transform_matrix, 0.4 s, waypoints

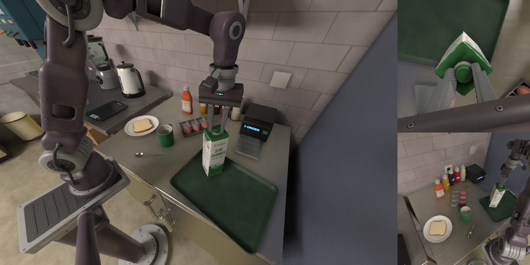R 460 -222 1115, 0 0 -100, -49 87 0, 26. Camera 172 -404 1394, 55 50 -67, 67 -74 0
matrix: -0.874 -0.487 0.003 0.460 -0.487 0.874 0.002 -0.222 -0.004 0.000 -1.000 1.115; gripper: 0.026

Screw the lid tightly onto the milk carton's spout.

matrix: -0.912 0.410 0.000 0.459 0.410 0.912 0.004 -0.221 0.002 0.004 -1.000 1.108; gripper: 0.000
